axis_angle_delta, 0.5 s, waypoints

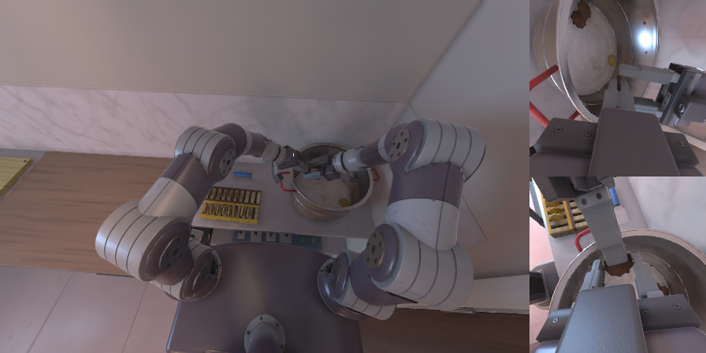R 446 -130 1018, 25 63 -74, 97 -17 18, 45. L 448 -109 1025, 11 -78 -62, -25 -62 74, 4. Base. Camera 13 5 1612, 55 5 -83, 9 -100 0

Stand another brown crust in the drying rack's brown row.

right position: 0.0 -0.3 -0.3; rotation: -0.12 0.72 -0.69 2.5; gripper: 6.0
left position: -0.1 0.8 0.4; rotation: 0.94 0.35 -0.02 0.9; gripper: 0.0
base: 0.0 0.0 0.0
